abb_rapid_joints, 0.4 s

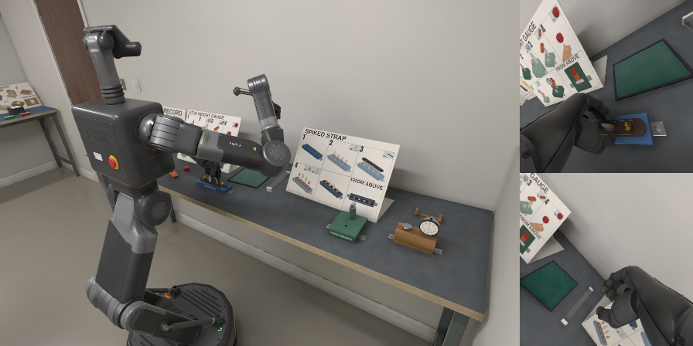R joints 56 47 -28 112 59 -97 26, 478 -252 302, 0 1 -100, 97 25 0, 24, tips 15 27 124, 24 66 125, 7 66 125, -10 40 66, -21 39 59. L joints 58 9 -95 107 25 -110 119, 355 -20 42, 0 0 -100, -91 -42 0, 22, tips 15 -28 124, 24 -65 125, 6 -65 126, -10 -40 66, -21 -39 60. Torso joints 389. Base. Camera -498 -951 699, 70 55 -45, 58 -81 -7
T_ROB_R: MoveAbsJ [56.2,47.1,-28.4,112.5,59.3,-97.3,26.0], vmax, fine, tool0;
T_ROB_R: g_MoveTo 23.7;
T_ROB_R: Set_thumb [14.5,27.4,124.3];
T_ROB_R: Set_index [23.6,66.1,125.2];
T_ROB_R: Set_middle [6.7,66.1,125.2];
T_ROB_R: Set_ring [-10.1,39.9,66.1];
T_ROB_R: Set_little [-21.1,38.8,59.2];
T_ROB_L: MoveAbsJ [58.3,8.6,-95.3,107.1,25.1,-110.1,119.2], vmax, fine, tool0;
T_ROB_L: g_MoveTo 22.0;
T_ROB_L: Set_thumb [15.0,-28.3,124.2];
T_ROB_L: Set_index [23.5,-65.4,125.0];
T_ROB_L: Set_middle [6.2,-65.3,125.5];
T_ROB_L: Set_ring [-9.6,-40.3,66.0];
T_ROB_L: Set_little [-21.3,-38.8,59.6];
Set_torso [389.5];
Set_base [0.0,0.0,0.0];

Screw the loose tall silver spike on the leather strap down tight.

T_ROB_R: MoveAbsJ [56.1,47.2,-28.3,112.5,59.3,-97.3,26.0], vmax, fine, tool0;
T_ROB_R: Set_thumb [14.7,27.4,124.3];
T_ROB_R: Set_ring [-10.3,40.1,65.6];
T_ROB_R: Set_little [-21.6,38.6,58.9];
T_ROB_L: MoveAbsJ [58.3,8.6,-95.4,107.1,25.1,-110.1,119.1], vmax, fine, tool0;
T_ROB_L: g_MoveTo 8.9;
T_ROB_L: Set_thumb [15.1,-34.9,124.2];
T_ROB_L: Set_index [23.6,-58.5,125.0];
T_ROB_L: Set_middle [6.2,-55.6,124.6];
T_ROB_L: Set_ring [-9.9,-40.3,65.5];
T_ROB_L: Set_little [-20.7,-38.6,59.6];
Set_base [-0.1,0.0,0.0];
